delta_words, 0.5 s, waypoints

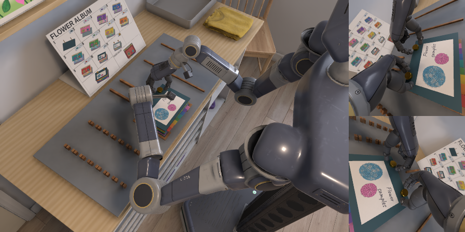R 1 857 715, 0 100 0, -99 0 -16, 34, tips 15 22 124, 24 72 125, 6 71 126, -10 40 63, -21 38 57. L -56 859 619, 0 100 -1, 13 -1 -99, 34, tips 15 -23 124, 23 -71 125, 7 -72 125, -10 -40 63, -21 -39 57. Base. Camera 941, 6 83 56, 100 -7 0

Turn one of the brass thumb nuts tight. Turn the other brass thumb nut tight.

R right 0 ccw 52 close 9t500505500i500495500m500494500r500500502l500500503 L left 1 up 1 away 2 ccw 53 close 8t500495500i500504500m500504500r500500503l500500500 B500500500
